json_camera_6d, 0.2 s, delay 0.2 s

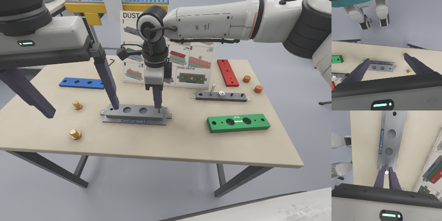R -27 -29 521, 0 63 77, 6 -77 63, 15. L -182 -9 315, 0 63 77, -98 14 -11, 128. Base. Camera 467, 0 -63 -77
{"right": {"position": [-0.027, -0.029, 0.521], "rotation": [-0.998, -0.048, 0.043, 0.064, -0.772, 0.632], "gripper": 0.015}, "left": {"position": [-0.182, -0.009, 0.315], "rotation": [0.176, 0.763, -0.622, -0.984, 0.137, -0.111], "gripper": 0.128}, "base": [0.000, 0.000, 0.000]}

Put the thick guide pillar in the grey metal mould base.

{"right": {"position": [-0.027, -0.023, 0.529], "rotation": [-0.998, -0.048, 0.043, 0.064, -0.773, 0.631], "gripper": 0.000}, "left": {"position": [-0.182, -0.009, 0.316], "rotation": [0.177, 0.763, -0.622, -0.984, 0.136, -0.112], "gripper": 0.128}, "base": [0.000, 0.000, 0.000]}
